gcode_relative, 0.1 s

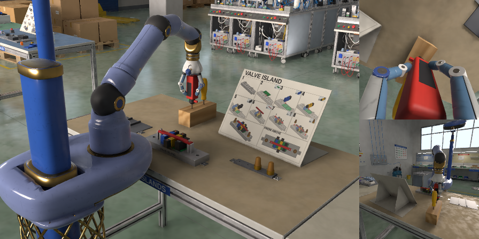R 628 160 149, 1 0 -100, -4 100 0, 40, tips 0 -25 145, 27 15 146, -25 13 146. Base. Camera -696 -1105 716, 65 67 -36, 71 -70 0

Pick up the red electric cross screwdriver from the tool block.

G91 G1 X0.0 Y0.0 Z0.0 A0.0 B0.0 C0.0 S25.1
